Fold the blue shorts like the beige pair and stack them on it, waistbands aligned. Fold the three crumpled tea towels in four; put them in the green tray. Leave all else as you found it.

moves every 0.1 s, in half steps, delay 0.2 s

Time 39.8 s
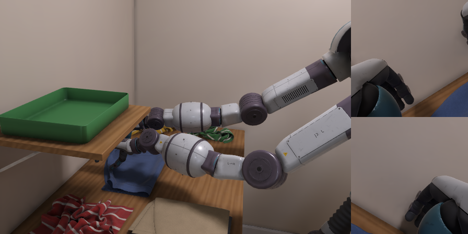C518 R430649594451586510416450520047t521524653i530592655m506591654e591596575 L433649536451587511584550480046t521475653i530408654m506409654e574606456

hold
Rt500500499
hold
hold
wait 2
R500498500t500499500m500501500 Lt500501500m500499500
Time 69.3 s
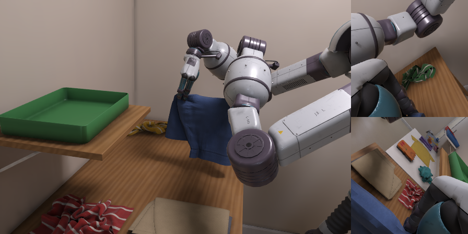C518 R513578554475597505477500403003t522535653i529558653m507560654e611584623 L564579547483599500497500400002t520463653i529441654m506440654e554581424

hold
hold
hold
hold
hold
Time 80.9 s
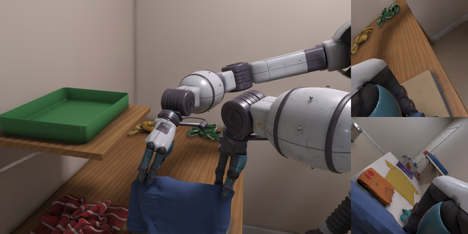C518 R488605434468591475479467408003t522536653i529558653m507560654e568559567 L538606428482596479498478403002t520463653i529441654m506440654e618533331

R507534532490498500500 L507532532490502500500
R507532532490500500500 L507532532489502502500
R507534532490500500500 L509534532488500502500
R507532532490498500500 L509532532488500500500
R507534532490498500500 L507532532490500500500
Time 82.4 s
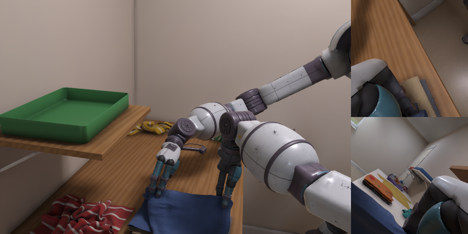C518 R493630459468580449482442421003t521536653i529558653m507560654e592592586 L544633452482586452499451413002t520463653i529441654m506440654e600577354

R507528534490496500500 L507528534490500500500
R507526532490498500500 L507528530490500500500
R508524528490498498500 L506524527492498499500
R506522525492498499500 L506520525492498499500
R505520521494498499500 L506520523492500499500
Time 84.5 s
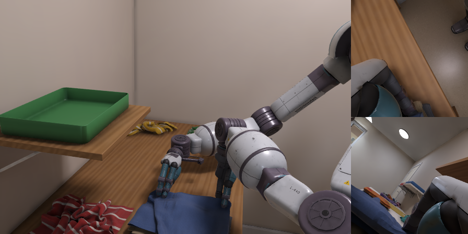C518 R497643477472566431485426435003t521536653i529558653m509560654e611613583 L547647469485573433499433426002t520463653i529441654m506441654e587597381

R497506516494498501500 L500506514492498499500
R498506512494498501500 L498504510494500499500
L497502506
hold
hold
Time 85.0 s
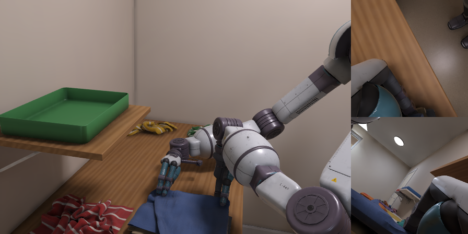C518 R496645481472561426486421440003t521536653i529558653m509560654e612615580 L546648473487569429499428431002t520463653i529441654m506441654e584599388

R500500500
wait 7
L500502500t505464487
Rt503530490i499486493m498492495 Lt505469490i499515493m500506496
Rt501516496i500505500m497505498 Lt503484496i500496500m500493499
Rt500503500i499517501m497518501 Lt501498499i499483501m500483500
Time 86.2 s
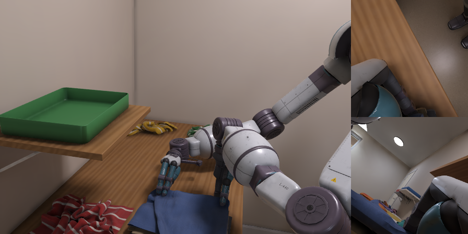C518 R496644481472561426486421440003t521536653i529558653m509560654e612615580 L546648473486569429499428431002t520463653i529441654m506441654e584599389

Rt499498501i497522502m498517500 Lt501503500i497482501m501486500
Rt499494501i498518499m498515500 Lt501506501i498482499m500484501
Ri499509500m499506500 Lt500505501i499490500m500492501
Rt500498500i499501499 Lt500502501i499497500m500496501
Ri500498500m501499500
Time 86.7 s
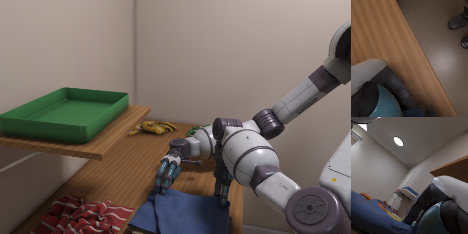C518 R496645481472561426486421440022t521537653i530580655m506579654e612615580 L546648473487569429499428431020t521463653i530422655m506423654e584599389

Lt500499500i500502500m500501500
Rt500501500
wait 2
R501498504 L501498504
R503496509 L503494509
R506490515 L503488517
R509484522 L506482523e479492517
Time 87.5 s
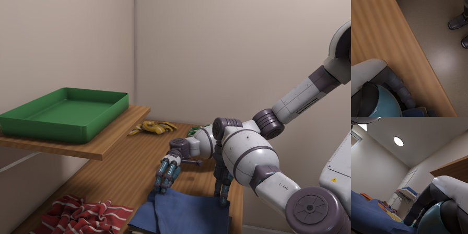C518 R496644481472561426486421440025t521536653i529580654m506581654e612615580 L547648473487569429499428431025t521465653i529420655m506419655e584599389

R508480524 L506480527e465478516
R508478524 L505478529e459468515
R508478524 L506478527e461466516
R508476524 L506476527e461466516
R508476524 L506478525e461466518
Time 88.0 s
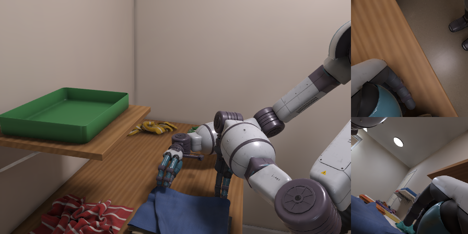C518 R498640486472561426486421440025t521536653i529580654m506581654e615615586 L548644479486569429499428431025t521465653i529420655m506419655e577596393

R508476526 L508476526e461464518
R507474519500500500500 L504478523e467466517
R506482515 L503482519e475474514
R503490507 Le487486508
L500498502
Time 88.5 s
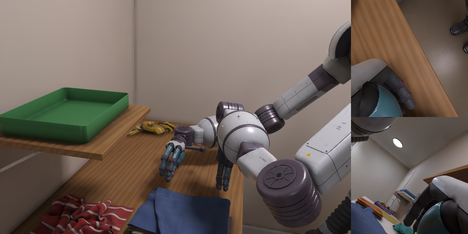C518 R500634493472561426486421440025t521536653i529580654m506581654e617613593 L549638486486569429499428431025t521465653i529420655m506419655e567587397

hold
L500498500500500500500
hold
Re506506491
Re510518475
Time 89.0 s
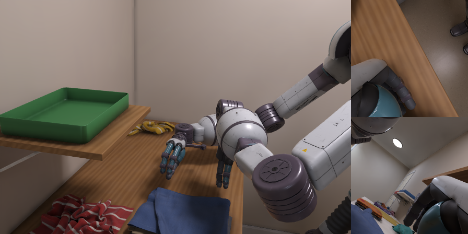C518 R501632493472561426486421440025t521536653i529580654m506581654e617613594 L549636487486569429499428431025t521465653i529420655m506419655e566585398

Re514526464
Re517530458
R500500500t500498500i500501500m500501500e515528458 Lt500501500i500499500m500499500
R502498500500502498500t500495500i500505500m500505500e515520474 L496496497502498500500t500504500i500496500m500496500
R502494500502506498500t500495500 L495492495504496501500t500505500i500495500m500495500
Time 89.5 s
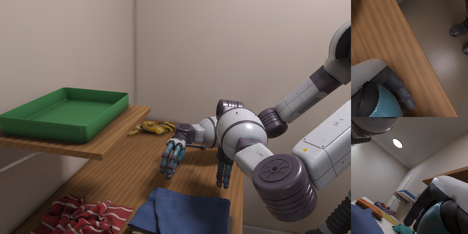C518 R501632494472561426486421440025t521536653i529580654m506581654e620617588 L550637487486569429499428431025t521465653i529420655m506419655e566585398

R504492503505508497500 L493486491508494501500
R506490503505510497500 L492482487512490502500
R508486501507514495500 L489476482516488501500
R508484501509518495500 L484474477518486501500
R508482503509520493500 L480472474520484501500
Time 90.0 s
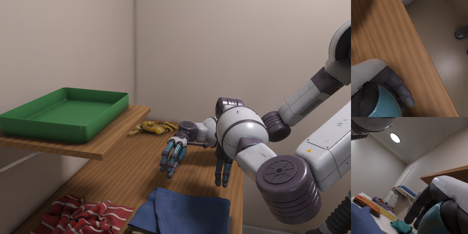C518 R501631494470564429481423439035t521531653i530585654m506586654e624620587 L548634486489573432503432427035t521469654i530415655m506414655e567584394

R510484504509522493500 L476472472522482502500
R508482503509522493500 L473472469524482502500
R508484501509522493500 L471474467524482502500
R508486499509524493500 L469478466524480502500
R508488499509524493500 L469482466524480502500
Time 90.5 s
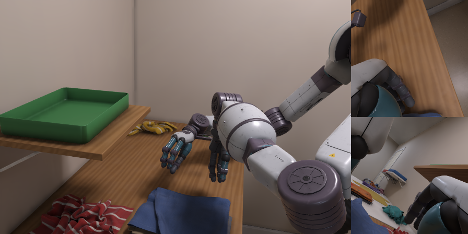C518 R503627495462571441465430438035t521530653i530585654m506586654e628617598 L543627480497584446515447416035t521470654i530414655m506414655e574579379

R506490499509522493500 L469488466524482502500
R507494497512522492500 L466490464524482504500
R505498495510524491500 L466494464524480504500
R503496496510526491500 L466496462523478506500
R503500496508528489500 L464498461523476510500
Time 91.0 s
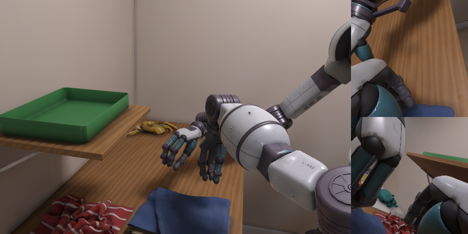C518 R505624496456579456448438441035t521530653i530585654m506586654e631617601 L535623472502594466531467411035t521470654i530414655m506414655e584573364

R503500496506528487500 L460500463522476514500
R505504497506528487500 L458504462522474514500
R503504496506530487500e511526433 L454504462524474514500
R503506496507530485500e500514451 L450506461524474516500
R503506496507530485500e492506464 L447508463522474516500
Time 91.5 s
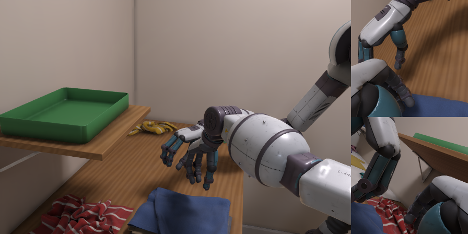C518 R506624495456585471429448452035t521530653i530585654m506586654e637628582 L524622462498599486552489415035t521470654i530414655m506414655e597567351

R503508494506528487500e487502469 L445512462522474514500
R501508494506528487500e482498477 L442514462522474514500
R501508494506526487500e476494484 L444516462520474515500
R501508496504524489500e473490489 L447518467518476513500
R503512496504522489500e477492492 L454518472516480511500
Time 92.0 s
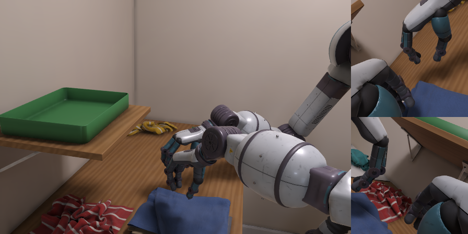C518 R507626495462591486413459471035t521530653i530585654m506586654e635630573 L510624453487599505570513430035t521470654i530414655m506414655e607564344

R500508498504518490500e477492492 L459514477514484511500
R500506498503512494500e480492497 L470514483511488508500
R501506496503510496500e483492503 L478508486507490507500
L487504492
R500500500500502498500
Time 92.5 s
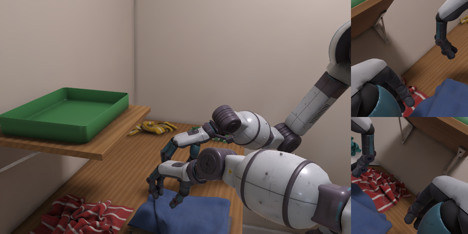C518 R507628494468595494406468486035t521530653i530585654m506586654e630628571 L498628446477596515579528445035t521470654i530414655m506414655e611567343

hold
L500502500500500500500
L500502500
hold
B500503500
